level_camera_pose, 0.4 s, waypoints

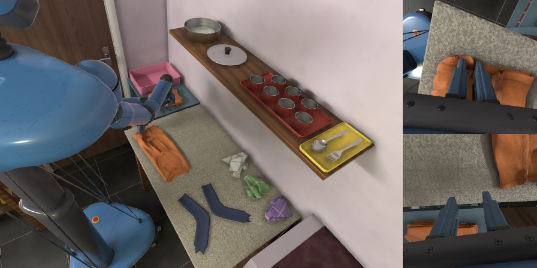R -148 1022 1097, -4 100 -3, -76 -5 -65, 40. L -306 1114 1000, -20 98 -3, 74 17 65, 14. Base. Camera 1147, 5 75 66, 100 -7 0
R463756524496600497424495435040 L423778500480598497574517565014 B500500500

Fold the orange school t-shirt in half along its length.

L424774500482598499575515565020
